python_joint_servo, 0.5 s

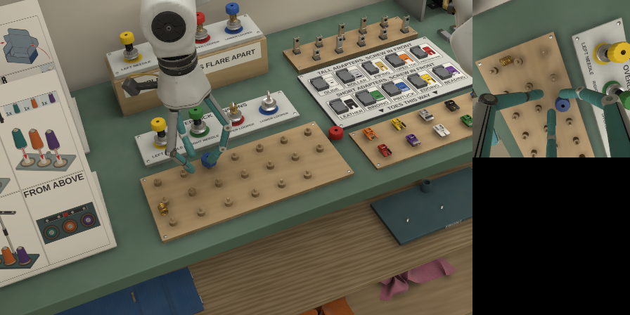R joints 41 104 -59 95 -80 70 -56, 339 -603 42, 0 0 -100, -66 -75 0, 30, tips 0 -21 200, 18 10 199, -19 11 199. Torso joints 350. Base. Camera 368 112 732, -10 -71 -70, -97 22 -9
arm.servo_j([0.717, 1.822, -1.034, 1.653, -1.404, 1.221, -0.983])
arm.gripper.move(0.030)
arm.move_thumb(0.000, -0.021, 0.200)
arm.move_index(0.018, 0.010, 0.199)
arm.move_middle(-0.019, 0.011, 0.199)
torso.move(0.350)
base.move(0.000, 0.000, 0.000)

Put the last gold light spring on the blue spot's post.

arm.servo_j([0.742, 1.566, -0.855, 1.627, -1.592, 1.416, -0.900])
arm.move_thumb(0.000, -0.021, 0.199)
arm.move_index(0.019, 0.010, 0.199)
arm.move_middle(-0.018, 0.011, 0.199)
